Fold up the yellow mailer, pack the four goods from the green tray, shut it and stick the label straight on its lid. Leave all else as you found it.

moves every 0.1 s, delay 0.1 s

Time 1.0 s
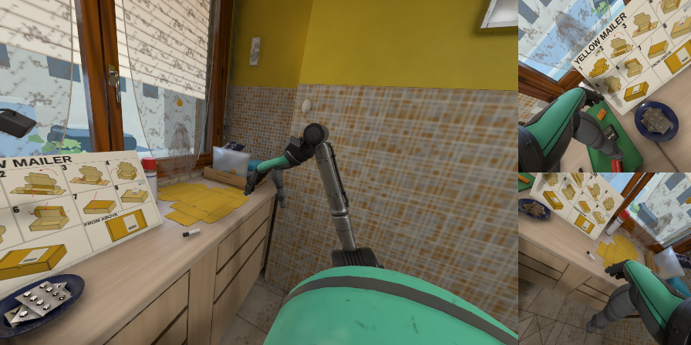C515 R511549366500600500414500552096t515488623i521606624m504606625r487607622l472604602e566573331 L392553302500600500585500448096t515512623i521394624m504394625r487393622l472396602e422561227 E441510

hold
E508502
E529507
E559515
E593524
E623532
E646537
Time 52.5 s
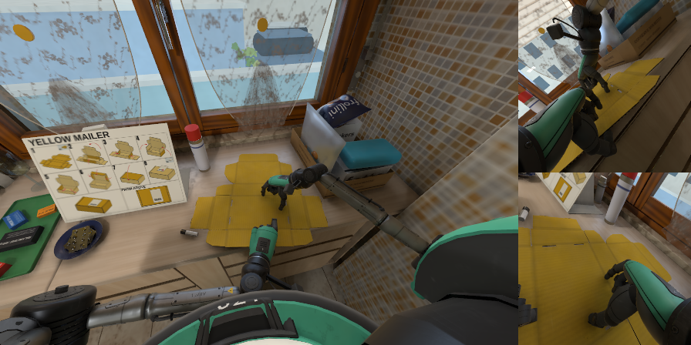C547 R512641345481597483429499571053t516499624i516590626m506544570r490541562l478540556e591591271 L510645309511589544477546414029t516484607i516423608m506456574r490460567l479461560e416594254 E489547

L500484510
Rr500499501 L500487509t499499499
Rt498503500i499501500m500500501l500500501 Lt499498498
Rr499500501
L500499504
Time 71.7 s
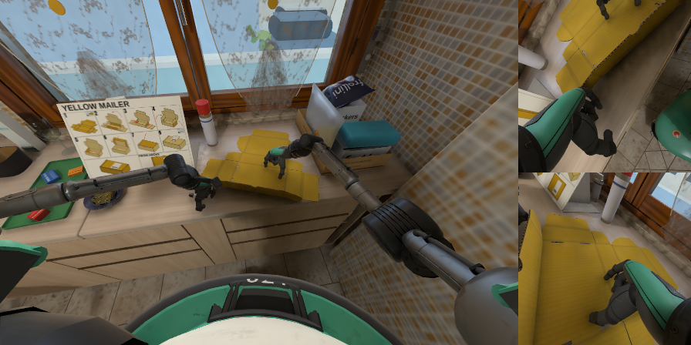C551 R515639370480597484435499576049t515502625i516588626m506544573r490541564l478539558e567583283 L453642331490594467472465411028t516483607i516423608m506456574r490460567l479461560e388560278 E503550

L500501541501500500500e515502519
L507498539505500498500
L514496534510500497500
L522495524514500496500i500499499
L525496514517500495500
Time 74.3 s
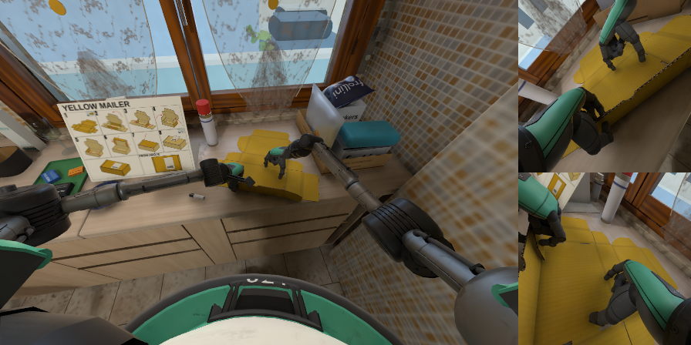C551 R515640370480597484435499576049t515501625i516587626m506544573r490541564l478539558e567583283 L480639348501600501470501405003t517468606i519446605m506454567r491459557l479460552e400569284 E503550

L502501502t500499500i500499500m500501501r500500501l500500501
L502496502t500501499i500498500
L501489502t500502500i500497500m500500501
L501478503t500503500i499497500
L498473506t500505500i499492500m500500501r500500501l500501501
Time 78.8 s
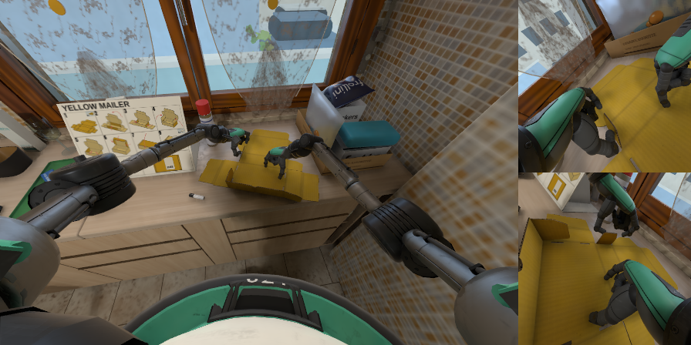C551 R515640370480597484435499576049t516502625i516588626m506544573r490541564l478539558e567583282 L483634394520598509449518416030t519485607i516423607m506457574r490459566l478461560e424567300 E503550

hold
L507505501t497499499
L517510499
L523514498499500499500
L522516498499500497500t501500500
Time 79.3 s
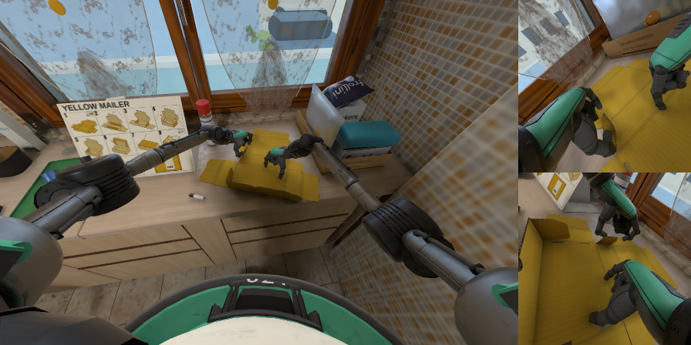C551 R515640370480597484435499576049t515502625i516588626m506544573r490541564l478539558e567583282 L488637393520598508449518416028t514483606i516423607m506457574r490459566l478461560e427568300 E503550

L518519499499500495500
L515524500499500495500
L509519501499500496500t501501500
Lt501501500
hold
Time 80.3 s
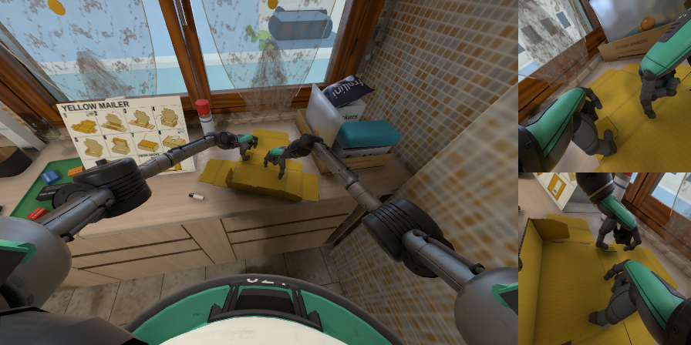C551 R514639370480597484435499576049t516502625i516588626m506544573r490541564l478539558e567583282 L491635393526596507451520415028t517483607i516423607m506457574r490459566l478461560e427568300 E503550

L490469503t499500500
L496486503
hold
hold
hold
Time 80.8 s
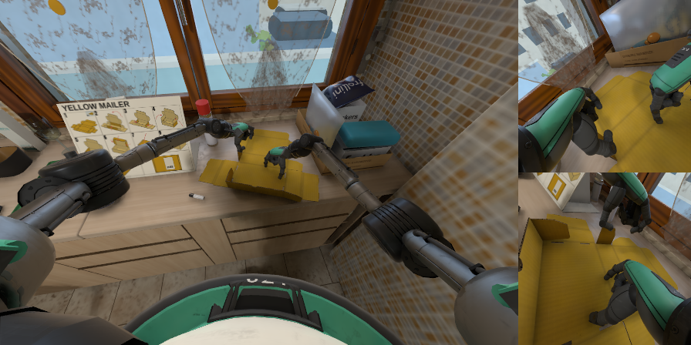C551 R514639370480597484435499576049t516502625i516588626m506544573r490541564l478539558e567583282 L489626393526596507450520415028t516483607i516423607m506457574r490459566l478461560e422565300 E503550

hold
L481501493501507503500
L463501482503513506500
L451500476504517508500
L452500475504518508500
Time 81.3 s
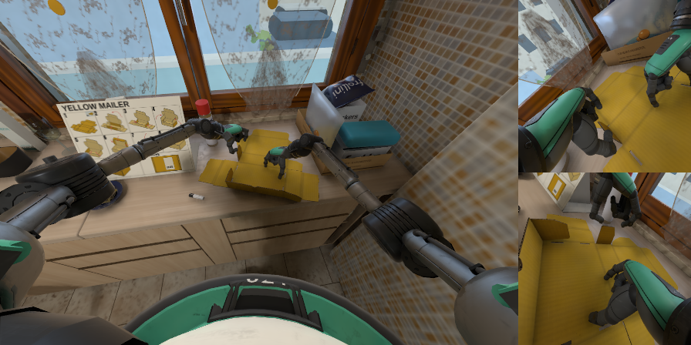C551 R514639370480597484435499576049t516502625i516588626m506544573r490541564l478539558e567583282 L477626387521598508438519424028t516483607i516423607m506457574r490459566l478461560e411565295 E503550

L452500476504518508500e465494479
L452501476504518508500e467492478
L452502476504518508500
L451503475503518508500
L451509475503517508500
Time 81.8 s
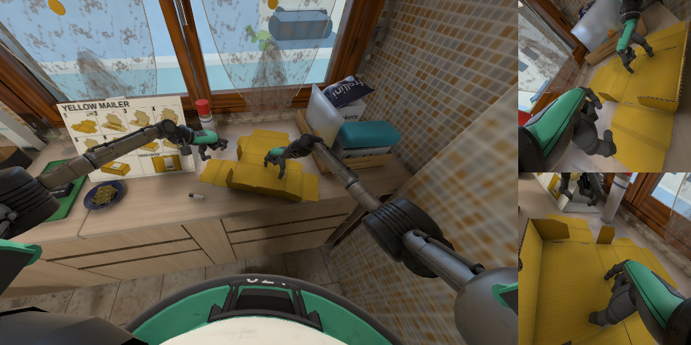C551 R514639370480597484435499576049t516501625i516588626m506544573r490541564l478539558e567583282 L452626374510599512416514448028t516483607i516423607m506457574r490459566l478461560e395562284 E503550

L455516477503516508500
L472527486502511505500
L489534497
L500538502
L500537503
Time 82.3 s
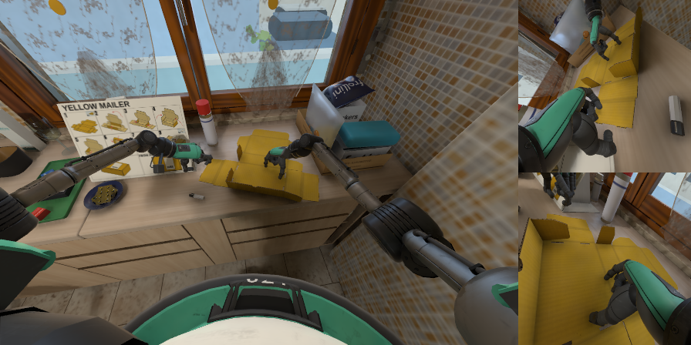C551 R515639370480597484435499576049t515501625i516588626m506544573r490541564l478539558e567583282 L440638367505599514408510462028t516483607i516423607m506457574r490459566l478461560e393565280 E503550

L501532503
L503525502e510508505
L508514501
L511508499
L512508499
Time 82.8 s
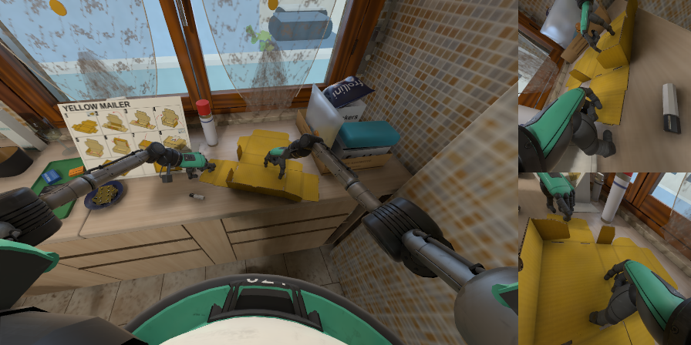C551 R515640370481597484435500576049t515502625i515588626m506544573r490541564l478539558e567583283 L442647368504599514408509462028t514483606i516423607m506457574r490459566l478461560e397569282 E503550

L510508500
Lt503500500
L505507500t504500500
L504500500499500497500
L505492500498500495500t505499500
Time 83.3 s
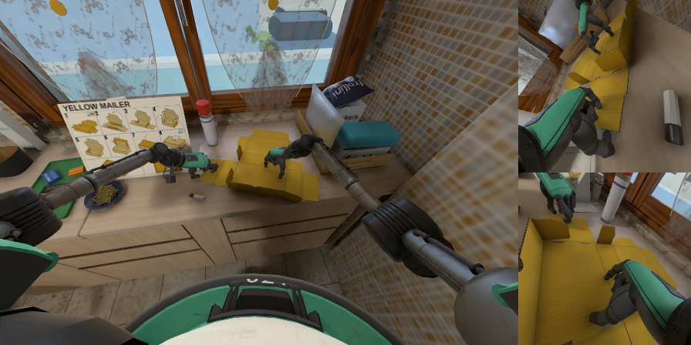C551 R515640370481597484435499576049t515501625i516588626m506544573r490541564l478539558e567583283 L443647367504599514408509462029t513484607i516423607m506457574r490459566l478461560e397569281 E503550

L508484500498500493500
L511478500498500492500t505499499
L516477499498500492500t506498498
L522478499498501492500t506497498
L526484498498500492500
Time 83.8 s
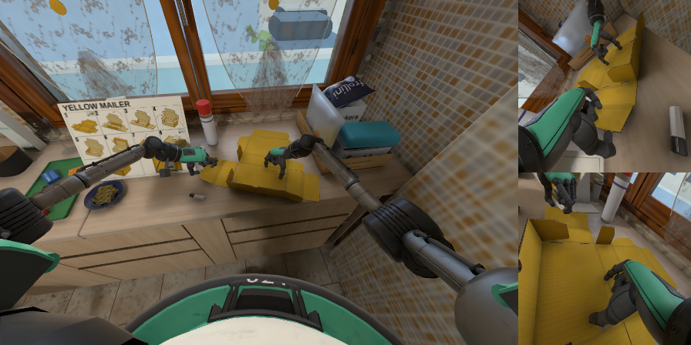C551 R515640370480597484435499576050t515501625i516587626m506544573r490541564l478539558e568583282 L448637366515598512409519462029t516485607i516423607m506457574r490459566l478461560e395567280 E503550

L528490498498500492500t505497498
L531499497498500493500
L530504498498500496500t502498499e505504503
L528497499e502499504
L529490499t500499499e501496505
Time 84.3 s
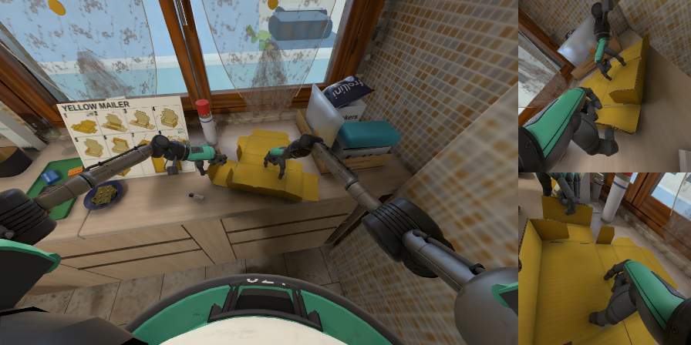C551 R515639370480597484435499576049t515501625i516587626m506544573r490541564l478539558e568583282 L460633364523597509411525462030t517485607i516423607m506455575r490459566l478461560e395568280 E503550

L532482501500499500500t501497498e501494506
L535477502500499502500t502495497e501489509
L536476501501499507500
L537479499502500510500
L537489499503500512500
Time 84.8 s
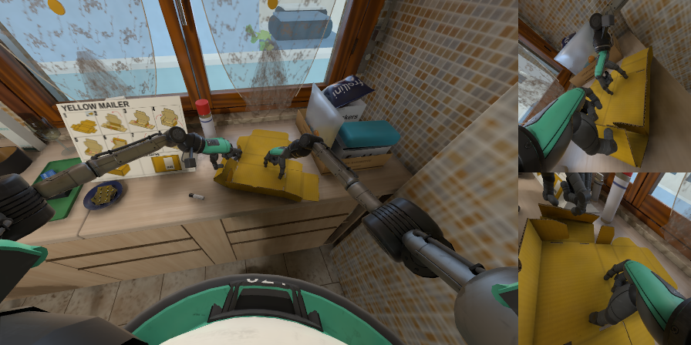C551 R514639370480597484435499576049t515501625i516587626m506544573r490541564l478539558e567583282 L476622362515598511409518462026t518481606i516423607m506456574r490459566l478461560e396562286 E503550

L531498501502499511500t499501500
L507491505501499507500t498502501
L479479509
L458474512
L456479511
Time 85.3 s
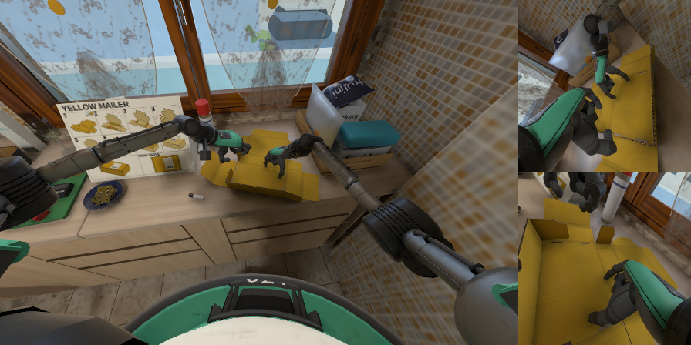C551 R514639370480597484435499576049t516501625i516588626m506544573r490541564l478539558e567583282 L475615364505599514408510462027t516483607i516423607m506456574r490459566l478461560e396557288 E503550

L470489509
hold
hold
L501501503
hold
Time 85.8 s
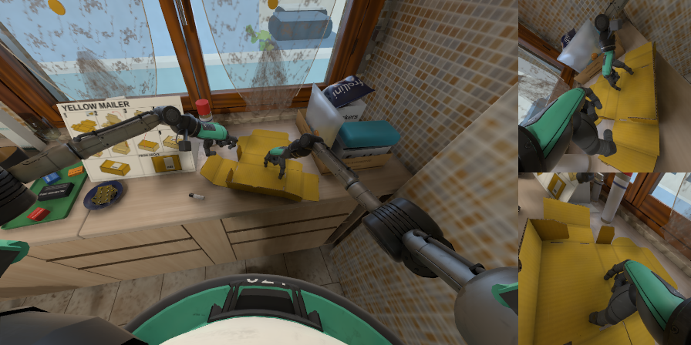C551 R514639370480597484435499576049t515501625i516588626m506544573r490541564l478539558e567583282 L467611366505599514408510462028t516483607i516423607m506456574r490459566l478461560e393556286 E503550

R501514496t499500500i499505500r500500501 L508506502499504501500t499506505i499495506e506499507
R501505496t500494500i499510500m500500501l501500501 L523515500497510502500t499510512i499489514
R501494497t500488499i499515499r500499501 L536521499495514503500t499513516i499486517
R500482499t500487498i500516497r500499501l500500501 L541523498494516503500t500510512
R501470496498503499500t500508500i500493499 L541521497494516503500t501506506
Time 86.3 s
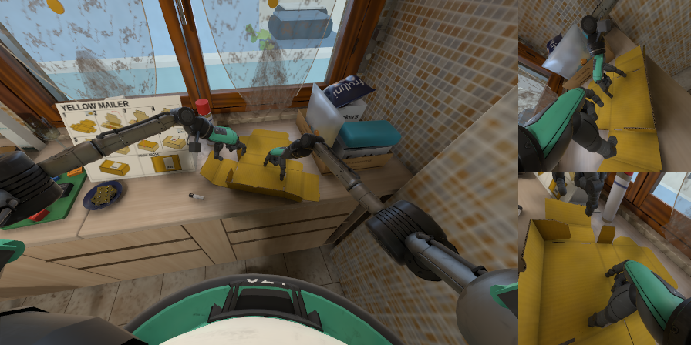C551 R515636368481597483435501576067t515491624i515602625m506544574r490540565l479539559e569584280 L479618364503600507403505478048t515496622i515408625m506456574r490459566l478461560e403559292 E503550

R502464485497509496500t500513499i500486497 L540520494494516503500t502503502
R505470473495513493500t500513497i500485495 L531522495496513503500
R507480463494515493500t500509492i500489487 L517526497
R510491458494515493500t501511485i501489485 L504530500t498500500
R510496456494515493500t501510486i500496493 L500532500t498500500
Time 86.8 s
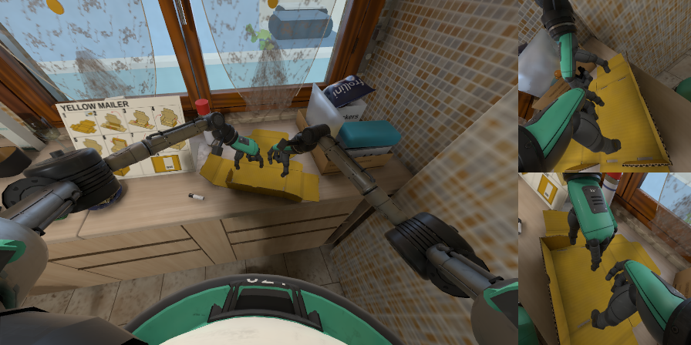C551 R518624354486597479454512588037t516510617i515580613m506544574r490540566l478539560e580587272 L491631362500600501400500495051t517499624i515408626m506456574r490459566l478461560e419565298 E503550

R510497456493515492500t500505491i501497494 L499530501e510509499
R510498456493515492500t499501499i500500499 L500527500
R511498457494516492500t500505500i501494498m500500499r500501499l501500499e515503482 L500522501
R511498457494516492500t500501500i500501500m500500501r500501500l501500500 L501520499
R510498457493515492500t501507497i501494498m500500499r500500499l500500499 L499517499500500500500
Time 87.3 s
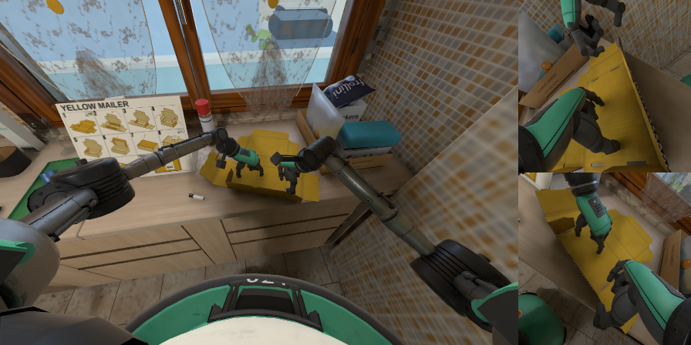C551 R523623332492596473482525595027t516518609i516575608m506544573r490540565l479539559e588590261 L492642363501600501400501495053t516501624i515409626m506457574r490459566l478461560e424569298 E503550

R510500459493515492500t500499498i500502499m500500501r500500501l500500501 L498518499
R509505462493515492500 L497519499t499497501i500498500
R509510464493515492500 Lt500496501i501498500
R508517472494512494500 Lt499495501i501497500
R505524486 Lt499494501
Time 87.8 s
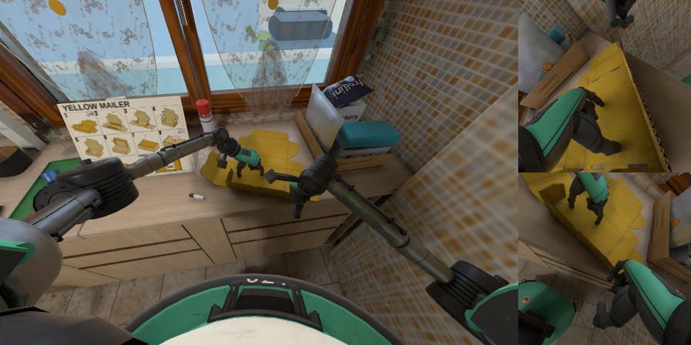C551 R528626313496594466510535593028t516517607i516577607m506544574r490540566l479539560e591593253 L492642364501600502400501495054t516502624i515410626m506457574r490459566l478461560e425569299 E503550

R502530498 Li501496499
R500531502 Lt499493500
R504527509 Li501496499
R511518520 Lt498492501
R517509531 Lt498492501
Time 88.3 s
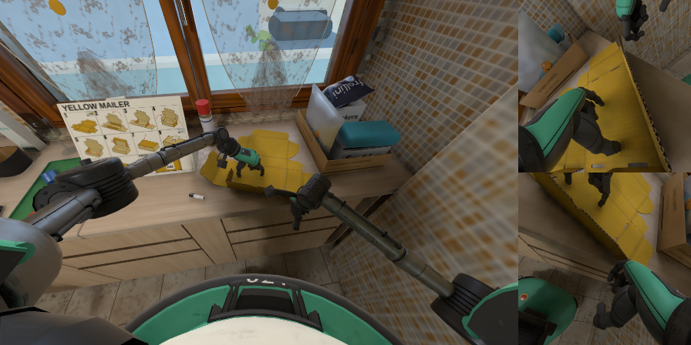C551 R530639314496593464511536593028t516517607i516577607m506544574r490540566l479539560e591594250 L492642364500600502400500494053t516501624i515408625m506457574r490459566l478461560e425569299 E503550

R519503538 Li500497501
R514500540502500499500 Lt497492501
R505497540507500499500 Lt497491501
R494496535513500499500
R485497528517500498500 Lt497491501
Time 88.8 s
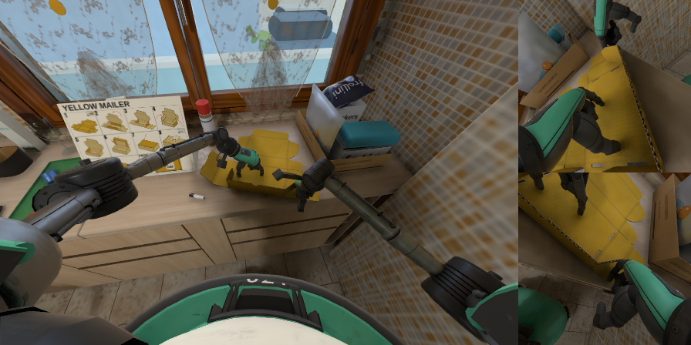C551 R535638332497596473511528595028t516517607i516577607m506544574r490540566l479539560e589592257 L492642364501600501400501494053t516500624i515408626m506457574r490459566l478461560e425569299 E503550

R478497518519500498500 Lt498493501
R475494508520500498500e495505495 Lt499491501i500503501m500500499r500500499l501500499
R473494501516500498500t501505500i501495501 Lt500488501i501508501m500500497r500500497l501500497
R471498499t501511500i501489501 Lt500484500i501512500
R472502502t501512499i501488500 Lt500479500i501516500m500500497r500500497
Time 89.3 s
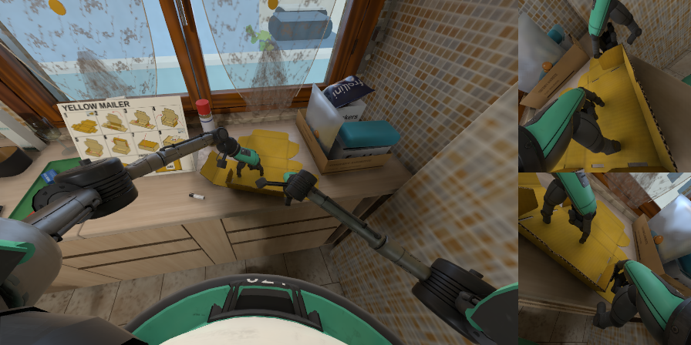C551 R523635337501600500513500599022t516521607i516573608m506544574r490540566l479539560e584595257 L492642364501600502400501495053t516501624i515409626m506456572r490459563l479461558e425569299 E503550

R479503507t501509500i501487500 Lt500477500i501517500m500500497r500500497l501500497
R485502510i500500499 Lt500480500i501514500m500500497
R490502509t501501500 Lt500485501i501510501m500500497r500500497
R492502509t499497498i501494496m500500498r500500499l500500498 Lt500488501i501507500m500500497r500500497l500500498
R493502509t500502496i503486494m500500497r500500497 Lt500491501i501505500m500500497l500500498
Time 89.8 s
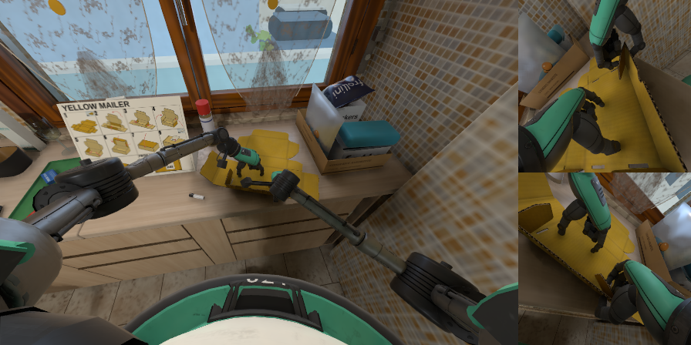C551 R515636339501600499513501599012t517528607i517566607m506544574r490540566l479539560e577596260 L492642364501600502400501495052t516501624i515410626m506456567r490460560l479461554e425569299 E503550

R495503508t501509495i504482492m500500497l501500497 Lt499493501i500503500m500499498r500499499l500499499
R497503507i502490495m500500497r500500497 Lt499494501i500502501m500499500l500499500
R498502506t501507499i500495501m500500497r500500497l501501497 Li500501501m500500502r500499502l500499501
R496502505t501509498i499494501m500500497 Lt499495501i500500501m500501503l500500502
Rt502509497i501492499m500500497r500500497l500500498 Li501499500m500501504r500500503l500501503
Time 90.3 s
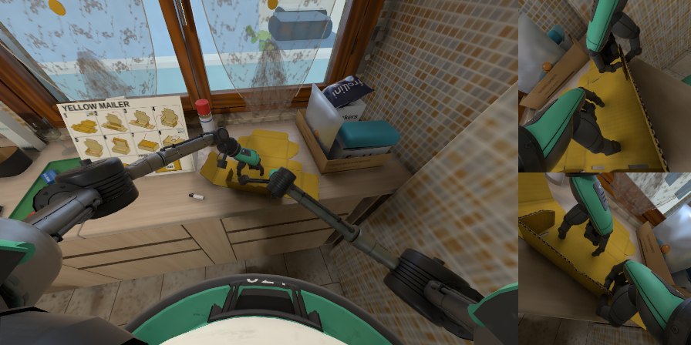C551 R514636341501600500513500599002t517533605i520555605m506544569r490540561l479540555e575596262 L492642364501600502400501495053t515501624i514411626m506456567r490459560l479459554e424569299 E503550

R497505503499499500500i501491497m500500497r500500497l500500498
Rt502510495i501488495m500500497l500500498 Lt500491501i501503500
Rt501507496i500489495m500500497r500501497l500501498 Lm500500499r499500499l500500499
Rt502504497i501491497m500500497l500501498 Lt500493500i501501500
Rt501502498i499493498
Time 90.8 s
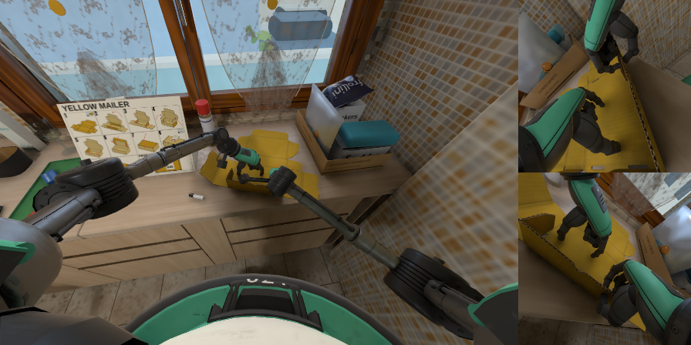C551 R514635342500600500513500599001t518534606i521556607m506544564r491541557l479541552e575596262 L492642364501600502400501495053t515501624i515411625m506457569r490459561l478460556e424569300 E503550

Rt500501499i499496499 Lt500494500i501500500r500500501l501500500
R496505501t499500500i501500500m500500502r500499501l500499501 Lt500495501m500500501l501500501
R497500502t500499500i502501499m500500502 Li500500501m500500502r500500502
R498494502t500498500i501502499 Ll500500502
R499484503t500497500i500502499 Lt499496501m500500502r500500502
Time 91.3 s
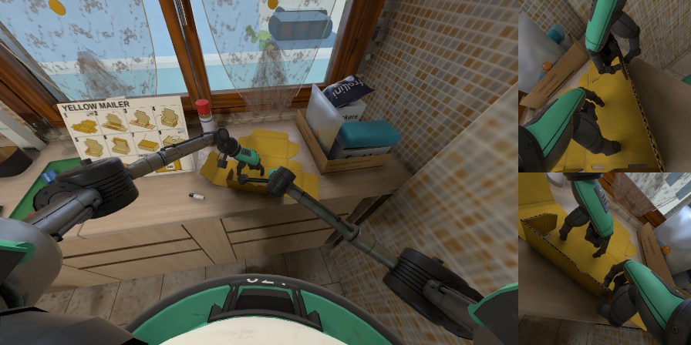C551 R513635341500600500512500599003t518533606i521557607m506544565r491540558l478540553e575596262 L492642364501600502400501495052t516501624i515410626m506457570r490459562l479460557e425569299 E503550

R500475504t500497500i500503500 Li500499500
R507471511500497499500t500491501i499511500m500499503r500500503l500500502
R518475524501491497500t499487500i497516500m500499505r500500504e516486514 Lm500500501
R529483535502486496500t498488501i497516500m500500506r500499503l501499505
R536493541503484495500t499493500i497509500m500500505r500500502
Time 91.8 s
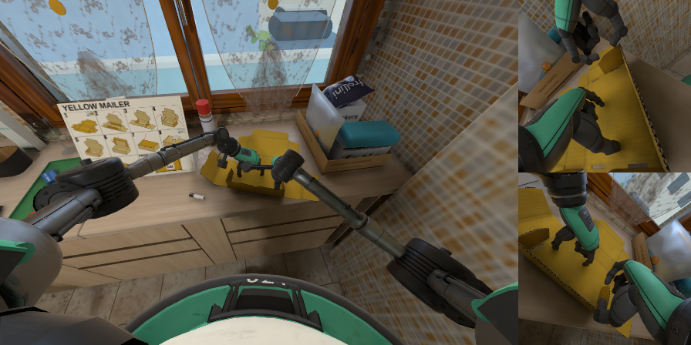C551 R519622348504600502501498600024t517519607i518573607m506543570r491540561l478540555e580591267 L492642364500600502400501495052t515501624i515410625m506457572r490459564l478460558e425569299 E503550

R538499542503484495500m500500504r499500502l500500504
R538501543503484495500i499501500l500500502
R538502543503484495500r500500502
R538502543503484496500r500500502 Lr500500501l501500501
R538506542504484496500
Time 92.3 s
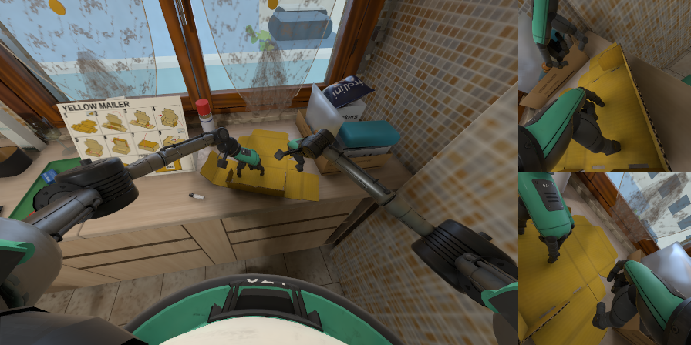C551 R538622368511599509472494596028t516517607i516577607m506543574r490540564l479539559e589583272 L492642364501600502400501495052t515501624i515410625m506457572r490459564l478460558e425569299 E503550

R538512540504484496500r500500502
R529522531503487496500 Lm500500501
R516532517 Lt499497500
R504541506r500501500
R499544501
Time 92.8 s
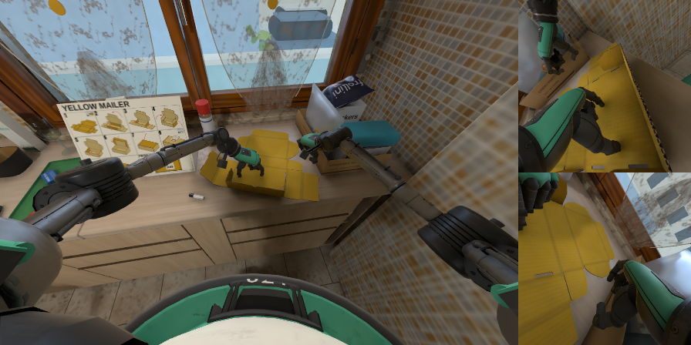C551 R550632380514598515456492590028t516517607i516577607m506543574r490540566l479539559e589580275 L492642364501600502400501495052t516501624i515410625m506457573r490459565l479460559e425569299 E503550

R498540501
R496532503
R493521504
R489511504
R489506504
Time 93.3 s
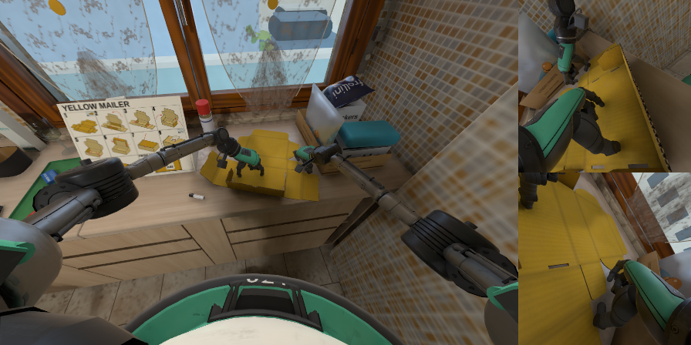C551 R548644381514598516456492590028t515517607i516577607m506543574r490540566l479539559e584583276 L492642364501600502400501495052t515501624i515410625m506457573r490459565l479460559e425569299 E503550

R489506504
R492506503
hold
R496501502t504500500i500499500
R496492502
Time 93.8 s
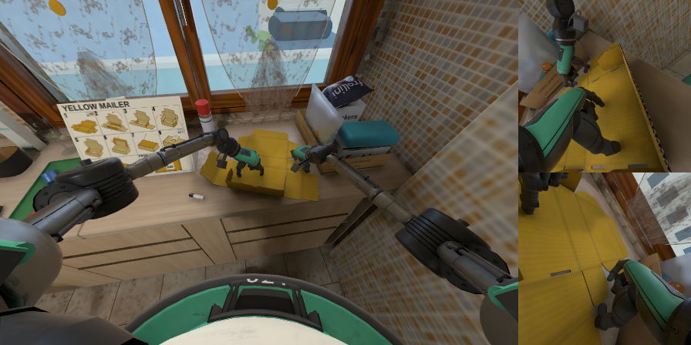C551 R546644381514598516456492590029t513517607i516578608m506543574r490540566l479539559e582583277 L492642364501600502400501495053t515501624i514410625m506457573r490459565l479460559e424569299 E503550

R496488503t505500500i500498500
R497491503i500499500
Rt505501499
hold
R496501503t505501499i500501500
R496499503t505501499
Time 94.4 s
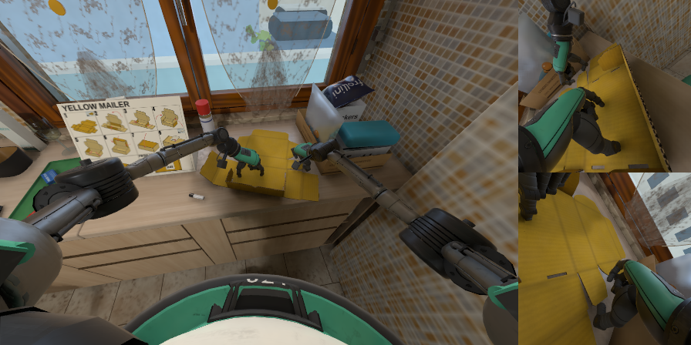C551 R546641381514598516456492589029t515516607i516576608m506543574r490540566l479539559e583583276 L492642364501600502400501495053t515501624i515410625m506457573r490459565l479460559e424569299 E503550

R493491503500500502500
R490483504500500505500t505502499
R485479505501500507500e505496502
R481480506501501509500
R477485507502501511500t505501499
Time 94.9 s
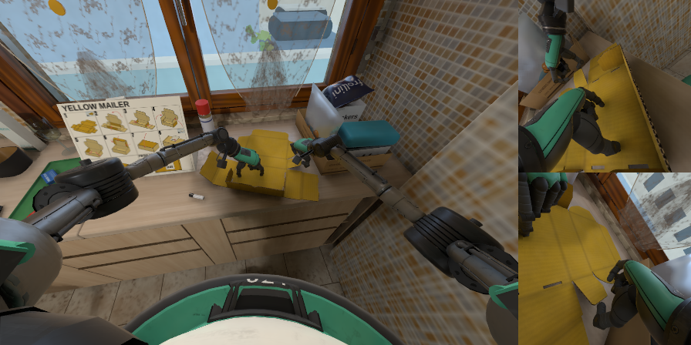C551 R542632382506598518457487589028t516517607i516577607m506543574r490540566l479539559e585581277 L492642364501600502400501495053t515501624i514410625m506457573r490459565l479460559e424569300 E503550

R474491508502500512500
R475499508501500511500
R477507508501501509500
R480513507t501498500
R481518506t499497501
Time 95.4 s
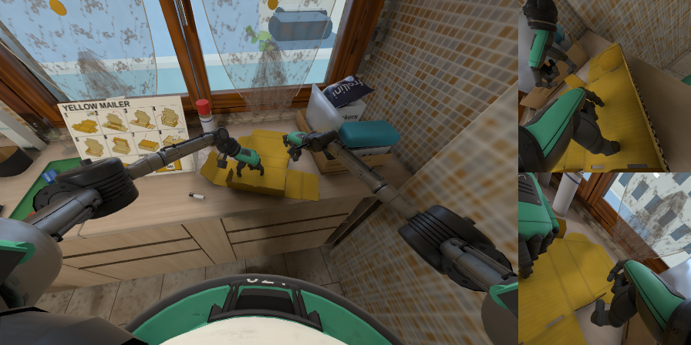C551 R531628384491597521460477589025t521520605i516577607m506543574r490540566l479539559e582582278 L492642364501600502400501495052t515500624i514409625m506457573r490459565l479460559e425569300 E503550

R479519507t498496501
R476513508t498497500
R477514507501500502500t498498500
R480516506501500504500t498498500
R484519505501500505500
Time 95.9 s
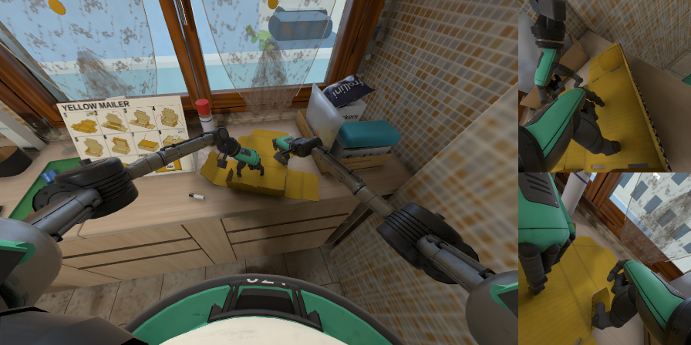C551 R520636386488597521461476589029t517516607i516577607m506543574r490540566l479539559e572584280 L492642364501600502400501495052t515501624i515410625m506457573r490459565l479460559e425569299 E503550

R487520505501500505500t499499500
R493515504
Rt500500499
hold
R501501503t500500499
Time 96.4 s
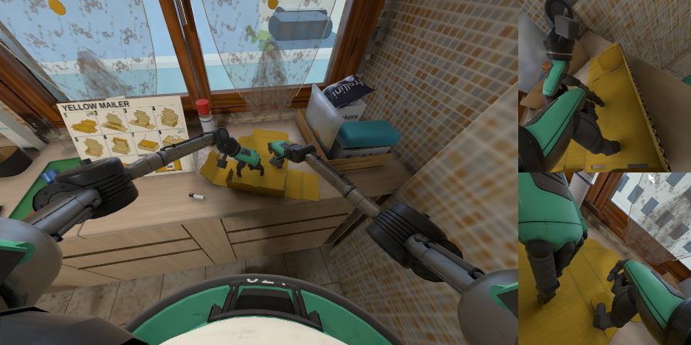C551 R516640387484596522462473588029t516516607i516577607m506543574r490540566l479539559e569585281 L492642364501600502400501495052t515501624i515410625m506457573r490459565l479460559e425569299 E503550

R507488502t500500499
R514472501
R516461501
R513461501
R507474502t501500500
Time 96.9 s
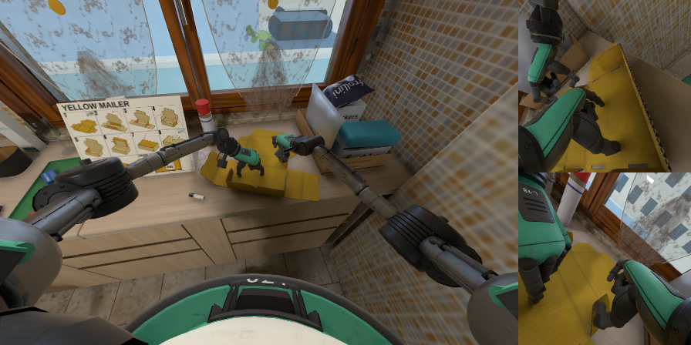C551 R522626386484596523462473588028t516517606i516577607m506543574r490540566l479539559e577583279 L492642364501600502400501495052t515501624i515410625m506457573r490459565l479460559e425569299 E503550

hold
hold
hold
hold
Rt499500500
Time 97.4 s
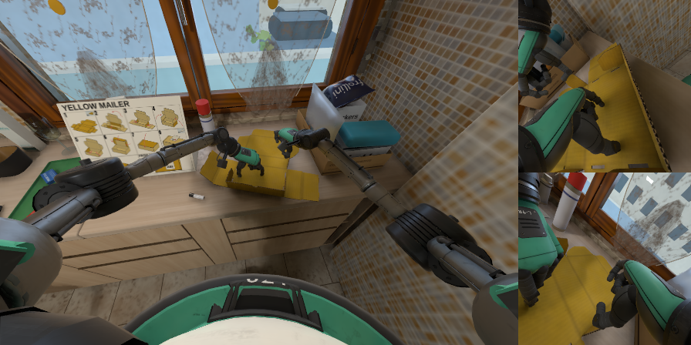C551 R522623386484596522462473588028t517517607i516577607m506543574r490540566l479539559e578583279 L492642364501600502400501495052t515501624i515410625m506457573r490459565l479460559e425569299 E503550

hold
R500503505
R500504506
hold
hold
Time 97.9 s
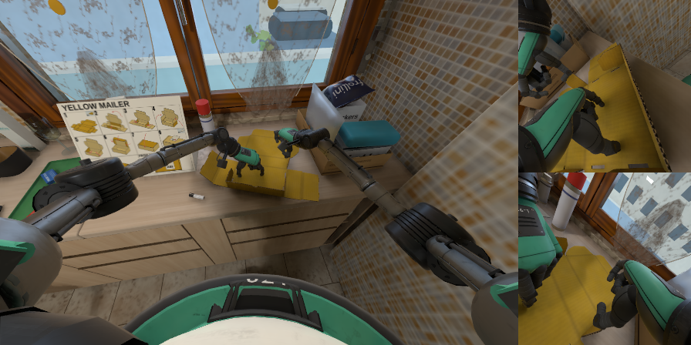C551 R522624386484596522462473588028t516517607i516577607m506543574r490540566l479539559e577583279 L492642364501600502400501495052t515501624i515410625m506457573r490459565l479460559e425569299 E503550

hold
R515503487498499499500 L496520499
R529503472496499497500
R539504463495498496500e543499471 L496521498
R538503462495498496500
R539503462495498496500
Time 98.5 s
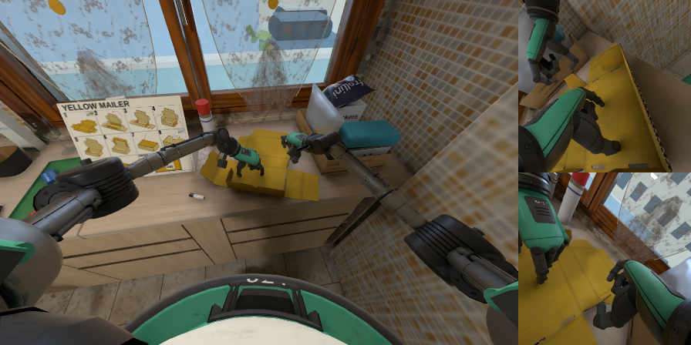C551 R534624374488597519459478588028t516517607i516577607m506543574r490540566l479539559e592583269 L492642364501600502400501495052t516501624i515410625m506457573r490459565l479460559e425569299 E503550

R537504462494498496500
R538504463494498496500
R538505463495498496500
R538510464495498496500
R535516466495498497500
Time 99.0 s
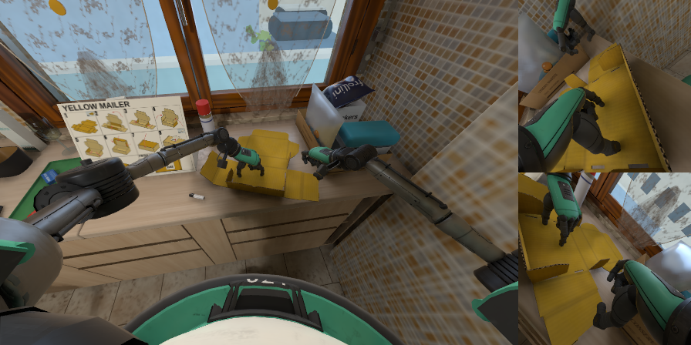C551 R552626354494599512455487588028t516517607i516577607m506543574r490540566l479539559e609576253 L492642364501600502400501495052t515501624i515410625m506457573r490459565l479460559e425569299 E503550

R522524479496498498500
R509530493
R501533502 L496521499
R500532503
R498529503
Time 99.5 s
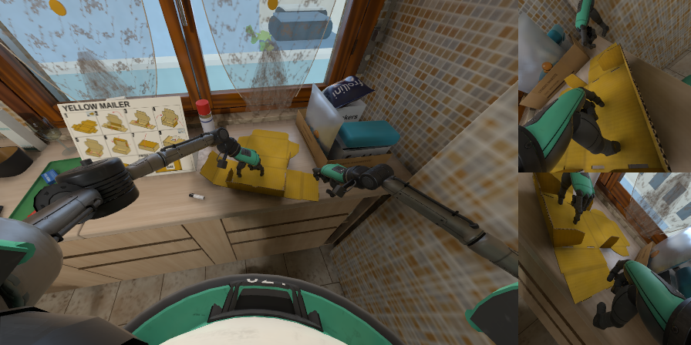C551 R560638345496600508453491588028t516517607i516577607m506543574r490540566l479539559e611577248 L492642364501600502400501495052t516501624i515410625m506457573r490459565l479460559e425569299 E503550

R497524503
R493514505
R490507505
R489507505t501500500
R491507504
